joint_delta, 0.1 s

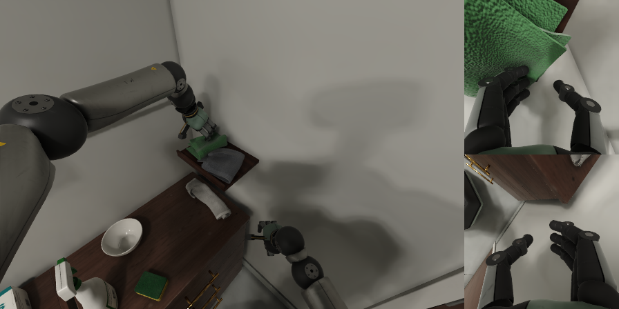R joints -19 10 -12 121 0 -73 21, 445 -188 89, 46 4 -89, 88 -10 46, 28, tips 0 -24 145, 23 22 147, 0 22 147, -23 22 147. L joints 100 5 -106 49 -58 7 10, 790 17 362, 43 -20 -88, 60 79 11, 40, tips 0 30 145, 23 -29 147, 0 -28 147, -23 -28 147. Torso joints 879. Base. Head -8 42. Camera 137 -12 813, 73 -10 -67, -14 -99 0

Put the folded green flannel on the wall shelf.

R500500500500500500500501t500500500i500500500m500500500r500500500 L498497495483504508489501t500500500i500502500m500500500r500500500 B500500500
